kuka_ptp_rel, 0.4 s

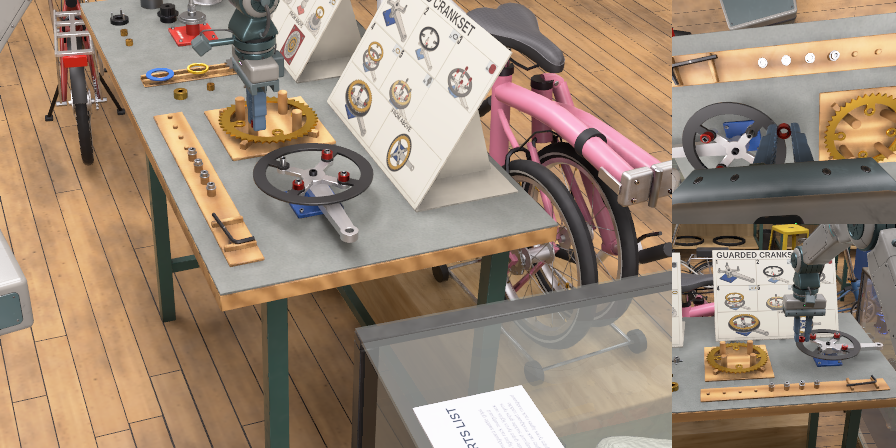R joints -11 34 -9 91 6 56 8, 612 46 118, 0 0 -100, 14 99 0, 18. Torso joints 520. Base. Camera -69 -1473 985, 40 74 -54, 88 -47 1

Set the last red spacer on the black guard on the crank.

PTP_REL {A1 5.54, A2 1.88, A3 -0.28, A4 -3.04, A5 0.43, A6 1.18, A7 -5.74}
GRIP(0.0)
